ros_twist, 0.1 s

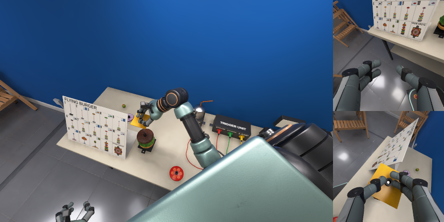R 510 -122 1152, 43 55 -71, 90 -36 25, 10, tips 0 -14 145, 12 11 146, -12 15 147. L 321 240 1046, 73 0 -69, -26 -93 -27, 32, tips 0 25 146, 12 -24 147, -12 -24 147. Base. Head -30 52. Camera 117 -38 1700, 53 -31 -79, -50 -87 0

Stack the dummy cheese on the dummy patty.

right_twist: {linear: {x: 0.001, y: 0.006, z: -0.062}, angular: {x: 0.00, y: 0.00, z: 0.00}}
right_gripper: {position: 0.000}
right_thumb: {thumb_x: 0.000, thumb_y: 0.000, thumb_z: 0.000}
right_index: {index_x: 0.000, index_y: 0.000, index_z: 0.000}
right_middle: {middle_x: 0.000, middle_y: 0.000, middle_z: 0.000}
left_twist: {linear: {x: 0.000, y: 0.000, z: 0.000}, angular: {x: 0.00, y: 0.00, z: 0.00}}
left_gripper: {position: 0.032}
left_thumb: {thumb_x: 0.000, thumb_y: 0.000, thumb_z: 0.000}
left_index: {index_x: 0.000, index_y: 0.000, index_z: 0.000}
left_middle: {middle_x: 0.000, middle_y: 0.000, middle_z: 0.000}
cmd_vel: {linear: {x: 0.000, y: 0.000}, angular: {z: 0.00}}
head: {pan: 0.00, tilt: 0.00}
